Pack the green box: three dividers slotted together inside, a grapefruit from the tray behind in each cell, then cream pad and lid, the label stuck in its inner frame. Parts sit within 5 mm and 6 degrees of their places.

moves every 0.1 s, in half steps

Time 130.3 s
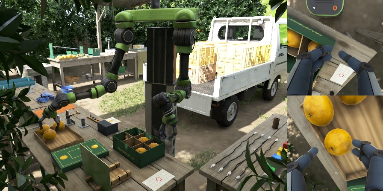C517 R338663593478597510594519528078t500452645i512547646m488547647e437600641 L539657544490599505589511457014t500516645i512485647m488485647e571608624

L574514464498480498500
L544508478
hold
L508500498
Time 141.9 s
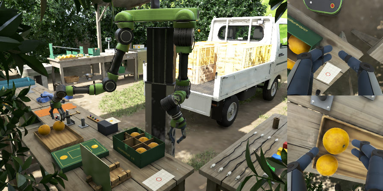C517 R338663632500600500591500459075t500453645i512546647m488545646e436602652 L548659539490599503593510465014t500516645i512485647m488485647e570608623

R502498500
hold
R500506500t500495500i500506500m500506500
R502526498t500493500i500507500m500507500
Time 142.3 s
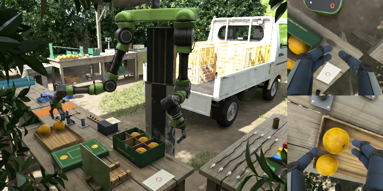C517 R338663632500600500591500459077t500452645i512547647m488546646e436602652 L548659539490599503593510465014t500516645i512485647m488485647e570608623

R502548498
R502558498
R502554498
R502534498
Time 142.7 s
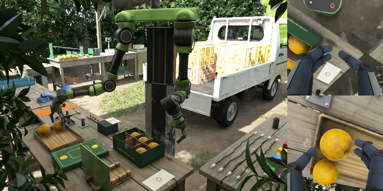C517 R338671632500600500591500459088t500446645i512552647m488552646e435601652 L548659539490599503593510465014t500516645i512485647m488485647e570608623

R502516500
hold
hold
hold
hold
